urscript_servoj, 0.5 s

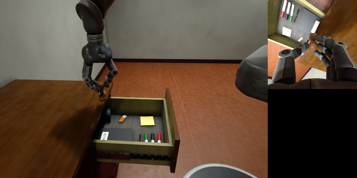R joints -32 46 -4 88 -9 54 -55, 597 306 310, 0 1 -100, 39 92 1, 26, tips 0 -23 175, 30 18 176, 0 26 179, -30 18 176. Torso joints 767. Camera 56 619 626, 64 -59 -49, -69 -73 -2
servoj([-0.5670, 0.7952, -0.0746, 1.5382, -0.1655, 0.9364, -0.9650])
rq_move(211)
set_thumb([0.000, -0.023, 0.175])
set_index([0.030, 0.018, 0.176])
set_middle([0.000, 0.026, 0.179])
set_ring([-0.030, 0.018, 0.176])
set_torso([0.767])

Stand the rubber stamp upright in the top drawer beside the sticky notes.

servoj([-0.4502, 0.7361, -0.1427, 1.7354, -0.0558, 0.7911, -0.8988])
rq_move(235)
set_thumb([0.000, -0.016, 0.172])
set_index([0.030, 0.017, 0.176])
set_middle([0.000, 0.015, 0.175])
set_ring([-0.030, 0.017, 0.176])
